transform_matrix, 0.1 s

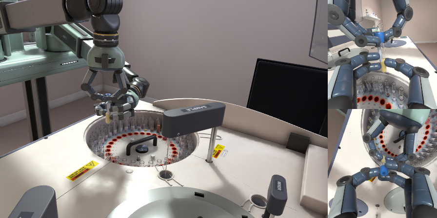R 708 -215 127, 0 0 -100, 79 61 0, 0, tips 0 -10 128, 12 12 131, -12 -2 126. L 709 -214 92, 26 -97 0, -95 -26 -16, 6, tips 0 12 130, 12 -12 132, -12 -9 130. Camera 1134 -691 388, -43 81 -40, 86 50 8
right matrix: -0.613 0.790 0.002 0.708 0.790 0.613 0.002 -0.215 0.000 0.003 -1.000 0.127; gripper: 0.000; thumb: 0.000 -0.010 0.128; index: 0.012 0.012 0.131; middle: -0.012 -0.002 0.126
left matrix: -0.157 -0.953 0.259 0.709 -0.042 -0.256 -0.966 -0.214 0.987 -0.163 0.000 0.092; gripper: 0.006; thumb: 0.000 0.012 0.130; index: 0.012 -0.012 0.132; middle: -0.012 -0.009 0.130

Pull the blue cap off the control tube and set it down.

right matrix: -0.612 0.791 0.002 0.710 0.791 0.612 -0.002 -0.214 -0.002 0.000 -1.000 0.134; thumb: 0.000 0.003 0.121; index: 0.012 -0.005 0.121; middle: -0.012 -0.005 0.124
left matrix: -0.167 -0.952 0.258 0.708 -0.046 -0.253 -0.966 -0.214 0.985 -0.173 -0.002 0.091; gripper: 0.000; thumb: 0.000 -0.002 0.119; index: 0.012 0.004 0.122; middle: -0.012 0.003 0.123
